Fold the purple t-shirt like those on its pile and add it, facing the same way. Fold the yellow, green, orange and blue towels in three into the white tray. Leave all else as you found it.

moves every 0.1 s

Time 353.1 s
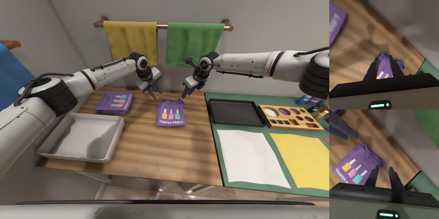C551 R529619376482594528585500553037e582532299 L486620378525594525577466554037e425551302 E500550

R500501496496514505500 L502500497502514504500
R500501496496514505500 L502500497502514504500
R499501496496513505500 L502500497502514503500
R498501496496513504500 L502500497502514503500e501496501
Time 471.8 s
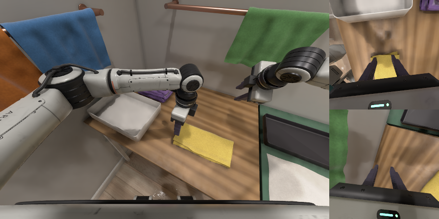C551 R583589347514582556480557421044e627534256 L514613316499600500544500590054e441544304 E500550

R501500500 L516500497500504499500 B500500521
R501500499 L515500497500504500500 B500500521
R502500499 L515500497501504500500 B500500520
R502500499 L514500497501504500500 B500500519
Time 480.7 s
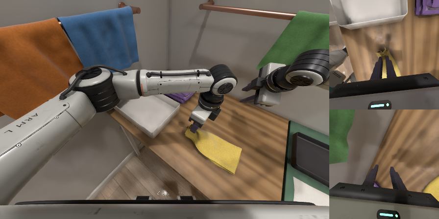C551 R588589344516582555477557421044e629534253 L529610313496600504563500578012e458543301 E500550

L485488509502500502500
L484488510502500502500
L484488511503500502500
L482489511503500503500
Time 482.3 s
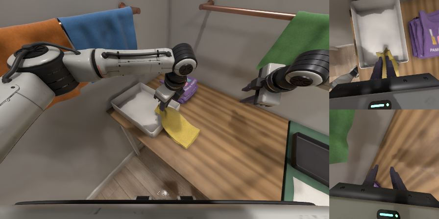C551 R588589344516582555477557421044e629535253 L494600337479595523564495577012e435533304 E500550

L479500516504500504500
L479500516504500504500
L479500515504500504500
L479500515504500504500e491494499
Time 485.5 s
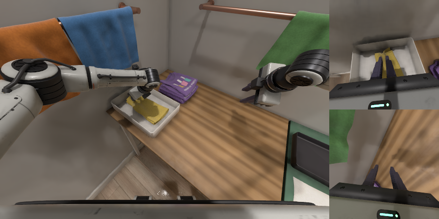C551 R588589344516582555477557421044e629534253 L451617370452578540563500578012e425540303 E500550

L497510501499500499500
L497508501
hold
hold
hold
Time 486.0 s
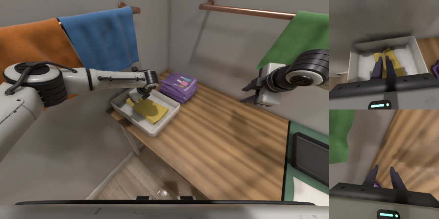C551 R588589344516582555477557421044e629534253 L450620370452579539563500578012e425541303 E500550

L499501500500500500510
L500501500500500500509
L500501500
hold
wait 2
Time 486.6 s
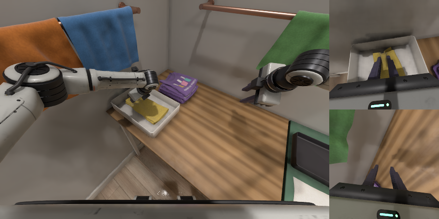C551 R588589344516582555477557421044e629534253 L450620370452579539563500578021e424541303 E500550

hold
hold
L500501500500500500509
hold
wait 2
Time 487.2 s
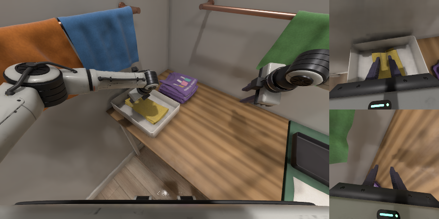C551 R588589344516582555477557421044e629534253 L450620370452579539563500578030e425542303 E500550

L500500500500500500509
hold
hold
hold
L500500500500500500510
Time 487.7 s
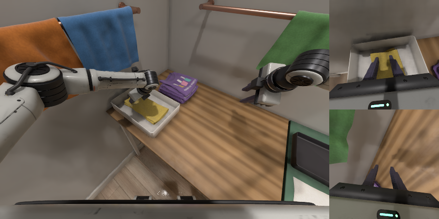C551 R588589344516582555477557421044e629534253 L450620370452579539563500578039e425542303 E500550

hold
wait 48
L500501500500500500509
hold
hold
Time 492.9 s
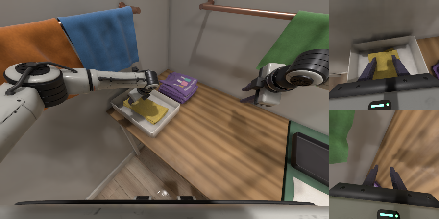C551 R588589344516582555477557421044e629534253 L450620370452579539563500578057e425542303 E500550

hold
L499500500500500500509
hold
hold
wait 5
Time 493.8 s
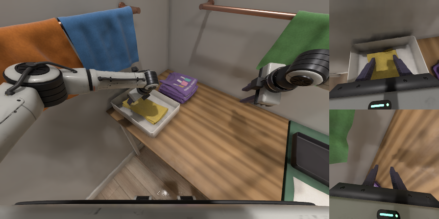C551 R588589344516582555477557421044e629534253 L450620370452578539563500578066e425542303 E500550

L504491498
L508481494
L511477492500500498500
L514477490499501496500
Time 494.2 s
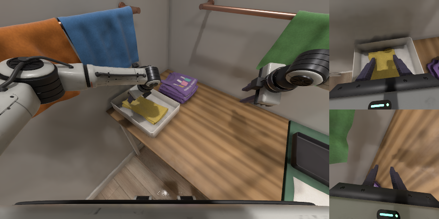C551 R588589344516582555477557421044e629534253 L453613368453579539563499578066e424538303 E500550

L517477488499501495500
L519478487499501495500
L521480488498502495500
L522482488498502494500e502488500
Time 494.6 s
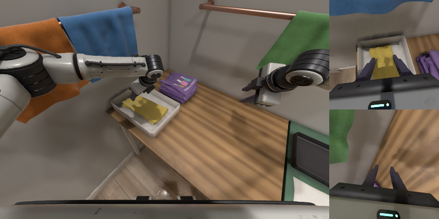C551 R588589344516582555477557421044e629534253 L462603362460583539565495576066e422533303 E500550

L522485488499502495500
L520489488499501496500
L512494493
hold
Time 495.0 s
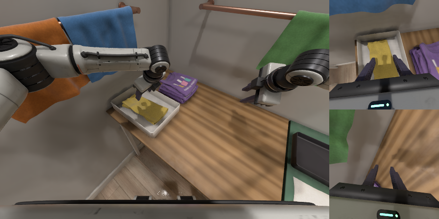C551 R588589344516582555477557421044e629534253 L469598358466586539566492575066e424530303 E500550

hold
hold
B500500499
B500500493
B500500482
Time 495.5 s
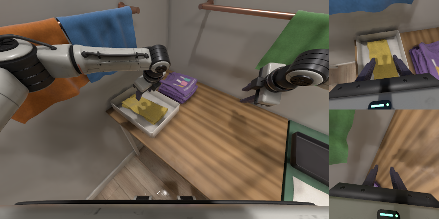C551 R588589344516582555477557421044e629534253 L470598358466586538566492575066e424530303 E500550

B500500468
R501500499 L502500500 B500500456
R502500499 L502500500500501500500 B500500446
B500500438
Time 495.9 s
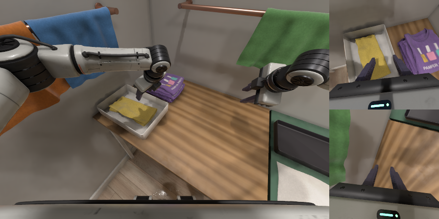C551 R588589343516582555477557421044e629534252 L470598358466586538566492575066e424530303 E500550

B500500432
L501499500 B500500428
B500500427
R500500499 B500500428
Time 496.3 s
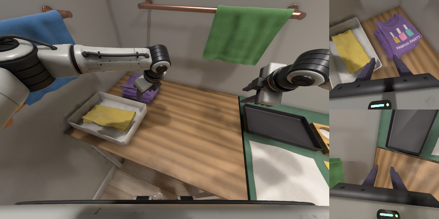C551 R588589343516582555477557421044e629534252 L470598358466586538566493575066e424530303 E500550

B500500432
R500500500 B500500438
B500500446
B500500456
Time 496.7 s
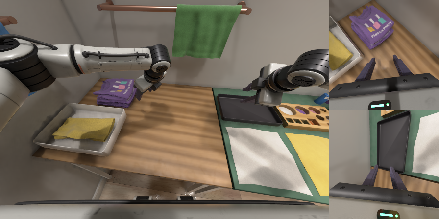C551 R588589343516582555477557421044e629534252 L470598358466586538566493575066e424530303 E500550

R499500501 L499500500 B500500468
B500500481
L498501500
R499500500
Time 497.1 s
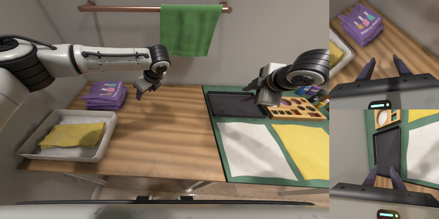C551 R588589344516582555477557421044e629534252 L470598358466586539566492575066e424530303 E500550

hold
hold
R500500500
hold
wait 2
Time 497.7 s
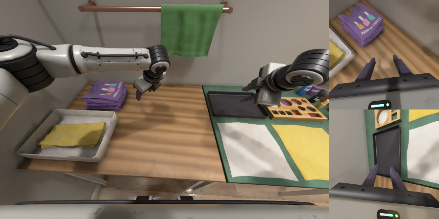C551 R588589344516582555477557421044e629534253 L470598358467586539566492575066e424530303 E500550

R498500502502500500500 L502500501503499497500
R496500504504499499500 L503499503506497495497
R495500505505499498500 L503499503507496494500
R496499505505499499500 L504498503507496493500
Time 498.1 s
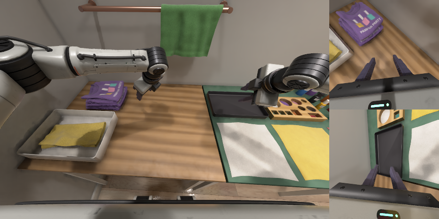C551 R586589345517579559478562424044e629535253 L471598359470585544563483576066e421530302 E500550

R495499505506499499500 L504498504507496492500
R494499506506499499500 L504498504508496493500
R493499506506498498500 L505498504508496493500
R493499506506499498500 L505497505508496492497
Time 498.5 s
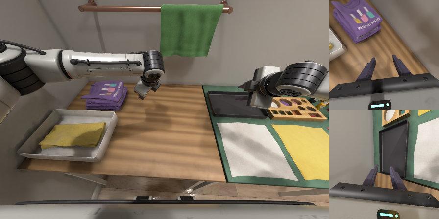C551 R584588348517573566481569430044e629536253 L473597360477582552555467577063e417532302 E500550

R492498507506499499500 L506496505508496491500
R492497507507498499500 L506496504509495491500
R492498507507498498500 L506496505509495492500
R491497508507499498500 L507495506509495492497
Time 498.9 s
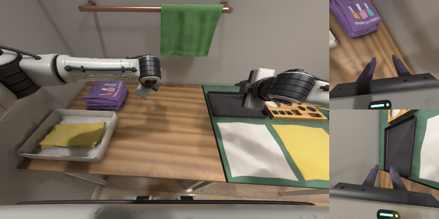C551 R580587351517565574485576437044e628537256 L475595363484577561544450575060e414534301 E500550

R490497509507499498500 L507495506510495491500
R489497509507499498500 L507495505510495491500
R489496509508499498500 L507494506510495491500
R489496509508498499500 L507493507510495490496
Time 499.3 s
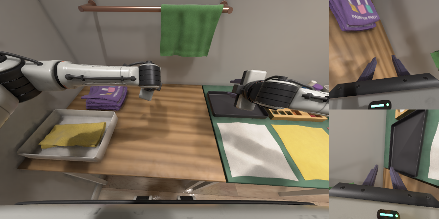C551 R576586355518556581488583446044e626539260 L479593365489569572529434569057e413536301 E500550

R488496509508498499500 L508494506511496491500
R487496509509498498500 L508493506512498492500
R487496510511498498500 L509492507513500493500
R485494512512498498500 L509491508514501494497e501504500
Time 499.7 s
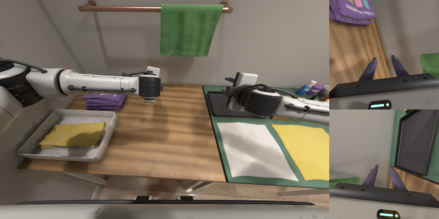C551 R570584359517543589492590458044e624542264 L482589368494556583517419556053e413540300 E500550

R484492512513498498500e491506514 L510490509514502495500
R483492512513498498500e489507515 L510489509514502495500
R483491512512498498500 L511489508514501494500
R482491512512498498500 L511488508515501494496
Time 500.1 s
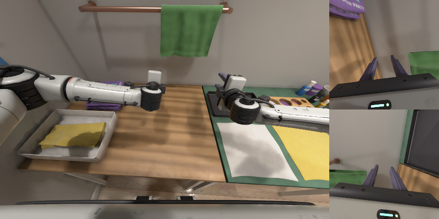C551 R563581365515525596496597476044e619546270 L487585372500537593511408537050e414543301 E500550

R483491512512498498500 L510487508515502495500
R484491511512498498500 L509487508514502495500
R485490510512498498500 L509488507513502495500
R487491509512498498500 L508489506513501495500
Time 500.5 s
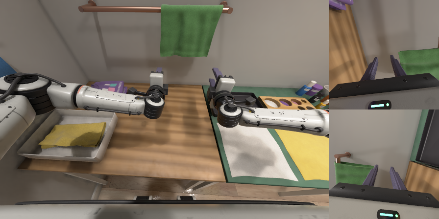C551 R555576370513506599499600494044e613551276 L491579375505516599503401516046e416547301 E500550

R488491508512498499500 L507489505514501497500
R489492507512498499500 L507489505514501498500
R490491506511498499500e490506508 L506489505514500499500
R491492506511499499500e489505509 L506489504514500500500
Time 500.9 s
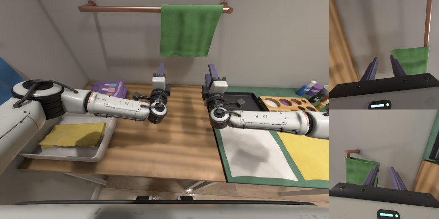C551 R550572373510488599501599512044e609555280 L494574378506494600500400494046e420552301 E500550

R491491506511499499500 L506490503513500499500
R491492505510499499500 L506490503512500499500
R493492505510499499500 L505490503512500500500e512503501
R494492505510499499500 L505490503512500500500
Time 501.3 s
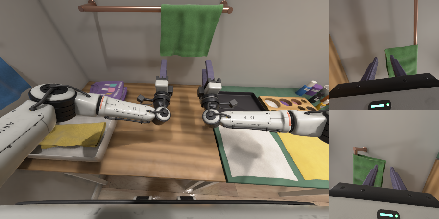C551 R547568376508472595502596528044e604558283 L497570379506475597499403475046e426554301 E500550

R494493504509499499500 L504490503511500499500
R494493504509499499500 L503492503510500499500
R494493503509499499500 L503492502510500500500
R496494503508499500500 L503492502509500500500
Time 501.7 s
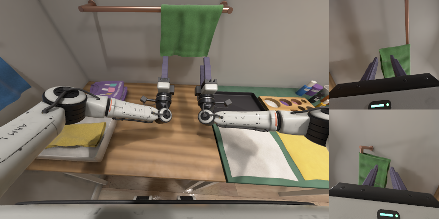C551 R544565378506458590503591542044e600561285 L498565380506459591498409459046e431557301 E500550

R498496502504499500500 L502495501505500499500
L500499500502500500500
hold
hold
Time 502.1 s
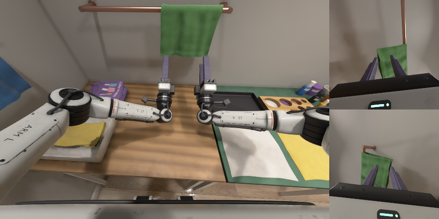C551 R543564378506455589503589545044e599561286 L499564381506454589498411454046e433558301 E500550

R499499503 L500499504
R499498507 L501498507
R498498510 L501498508
R498499511 L501498509
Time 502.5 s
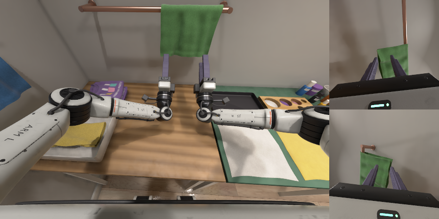C551 R543564381506455589503589545044e597561287 L499564383505454589498411454046e434558301 E500550

R499499511 L501498510
R499498512 L501498510
R499498513e493496506 L501498511
R499498513 L500498512
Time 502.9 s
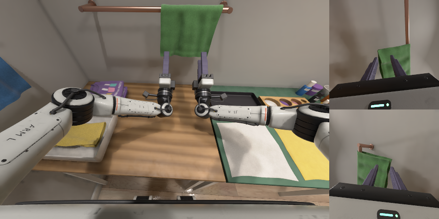C551 R542563386506455589503589545044e595560289 L500563388505454589498411454046e435558301 E500550

R499498512 L500498512
R499498512 L501497511e506496501
R500497511 L501496510
R501495508 L500495508
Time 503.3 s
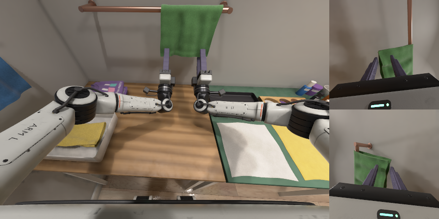C551 R542562391506455589503589545044e592560290 L500561393506454589498411454046e438557301 E500550

R500493506 L500494507
R500493506 L501493505
R500496503 L501495503
hold
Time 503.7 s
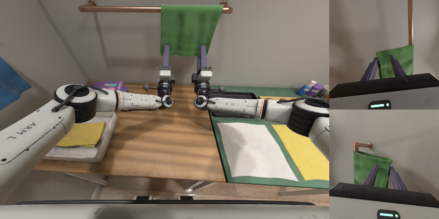C551 R542559394506455589503589545044e592559291 L500559395505454589498411454046e438556302 E500550

R500500500 L500500500500500500497
hold
hold
hold
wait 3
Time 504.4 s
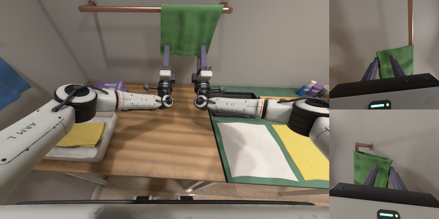C551 R542559394506455589503589545044e592559291 L500559395505454589498411454043e438556302 E500550

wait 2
R500503500
R500506499
R500507499
R501505499
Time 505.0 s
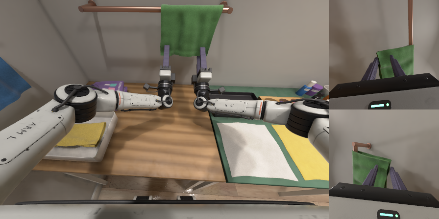C551 R542561394506455589503589545044e591560291 L500559395505454589498411454043e438556302 E500550

R501503498
R502502498
R502501497
R501500496
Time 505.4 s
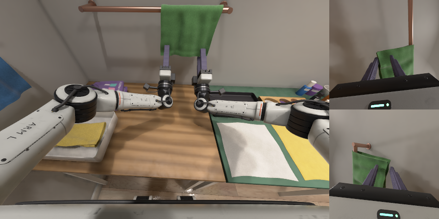C551 R543562393506455589503589545044e592560290 L500559395505454589498411454043e438556302 E500550

R500498497
R500496499
R501494500
R500494500
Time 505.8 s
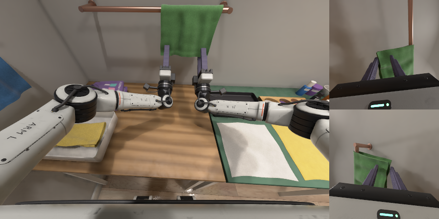C551 R543561392506455589503589545044e593560290 L500559395505454589498411454043e438556302 E500550

R500495500
R500496501
R500496502
R500497501
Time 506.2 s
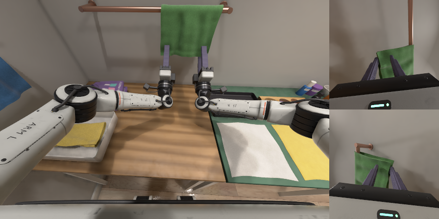C551 R543559392506455589503589545044e593559290 L500559395505454589498411454043e438556302 E500550

hold
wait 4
R500500500500500500492 L500500500500500500493
hold
hold
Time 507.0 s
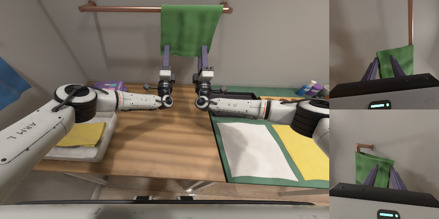C551 R543559392506455589503589545044e594559290 L500559395505454589498411454042e438556302 E500550

hold
hold
hold
R500500500500500500494 L500500500500500500495
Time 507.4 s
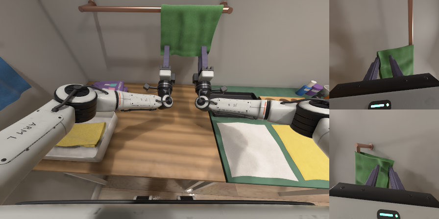C551 R543559392506455589503589545036e594559290 L500559395505454589498411454036e438556302 E500550

hold
hold
hold
R500500500500500500494 L500500500500500500494
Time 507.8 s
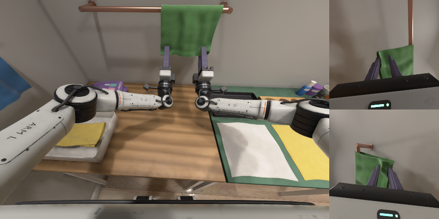C551 R543559392506455589503589545024e594559290 L500559395505454589498411454025e438556302 E500550

hold
hold
hold
R500500500500500500493 L500500500500500500494
hold
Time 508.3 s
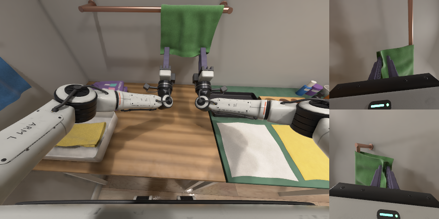C551 R543559392506455589503589545017e594559290 L500559395505454589498411454019e438556302 E500550

hold
hold
R500500500500500500494 L500500500500500500493
hold
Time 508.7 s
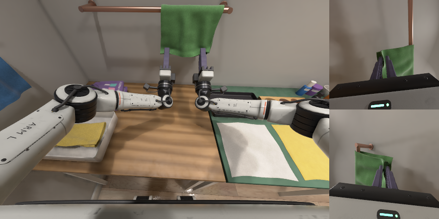C551 R543559392506455589503589545012e594559290 L500559395505454589498411454012e438556302 E500550

R500500500500500500496 L500500500500500500496
hold
L500500500500500500493
hold
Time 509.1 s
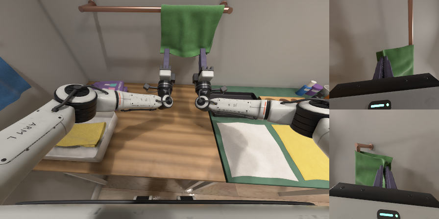C551 R543559392506455589503589545008e594559290 L500559395505454589498411454002e438556302 E500550

hold
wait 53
R500495496497500500500 L499494495497501500500
R499489491494499500500e514487496 L499489491494501500500
R498486488493499500500e516484495 L498486488492501501500
